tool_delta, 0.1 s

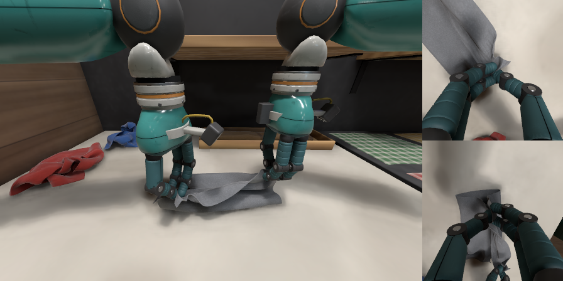R 119 172 222, 0 100 0, 13 0 -99, 0, tips 0 -4 146, 12 4 147, -12 3 148. L -64 184 191, 0 100 1, -41 1 -91, 0, tips 0 8 145, 12 -1 147, -12 0 146. Base. Head 0 25. Camera 246, 0 42 91, 100 0 0

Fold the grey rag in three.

R505513499500500508500t500526483i500479489m500478487 L497499498500500484500t500475485i500521488m500518490 B500500500
